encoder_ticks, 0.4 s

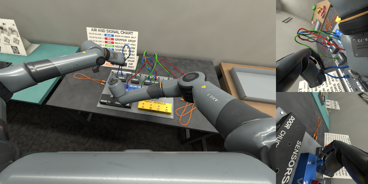R joints 66 11 -101 74 8 -54 58, 584 137 94, 48 -31 -82, 62 78 6, 24, tips 16 26 124, 25 67 125, 6 67 125, -14 68 120. L joints 57 61 -68 102 79 -30 -50, 652 113 223, 55 0 -83, -1 100 -1, 0, tips 18 -37 109, 24 -51 110, 6 -45 64, -14 -42 56. Torso joints 774. Base. Head 0 57. Camera 120 0 715, 54 0 -84, 0 -100 0
2797,2177,898,2884,2138,1428,2708,24,16,26,124,25,67,125,6,67,125,-14,68,120,2694,2741,1272,3209,2945,1704,1482,0,18,-37,109,24,-51,110,6,-45,64,-14,-42,56,774,0,0,2048,2048,2700

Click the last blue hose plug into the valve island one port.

2797,2177,898,2883,2138,1429,2709,5,16,37,124,24,58,125,6,57,125,-14,61,120,2694,2741,1272,3209,2945,1704,1482,0,19,-44,105,24,-44,105,6,-45,64,-13,-42,56,774,0,0,2048,2048,2699
